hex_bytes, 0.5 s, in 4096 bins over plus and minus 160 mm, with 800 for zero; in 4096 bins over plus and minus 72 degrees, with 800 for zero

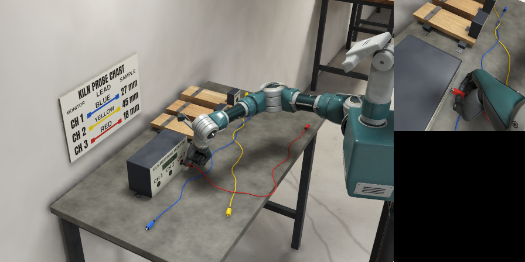R -44 1090 1459, -49 85 -21, 39 43 81, 2, tips 18 36 106, 18 60 108, 6 45 63, -10 43 56, -22 42 51. Base. Camera 1957, 0 54 84, 100 1 0

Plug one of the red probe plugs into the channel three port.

8557EC805800800800FFF81C88A79782E77C78E8008008008008008007F98027F0800800800
